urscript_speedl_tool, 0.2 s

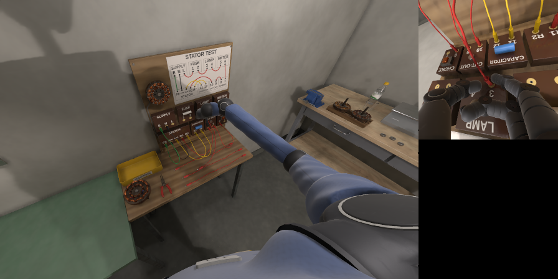R -40 643 868, -12 66 74, -99 0 -16, 0, tips 0 -24 169, 15 15 178, -15 -25 120. Base. Head -20 45. Camera 930, 0 72 70, 100 0 0

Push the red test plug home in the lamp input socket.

speedl(in_tool([0.033, -0.021, 0.003, 0.03, -0.05, 0.06]), a=5)
rq_move(255)
set_thumb([0.000, 0.000, 0.000])
set_index([0.000, 0.000, 0.000])
set_middle([0.000, 0.000, 0.000])
set_base([0.000, 0.000, 0.00])
set_head([0.00, 0.00])
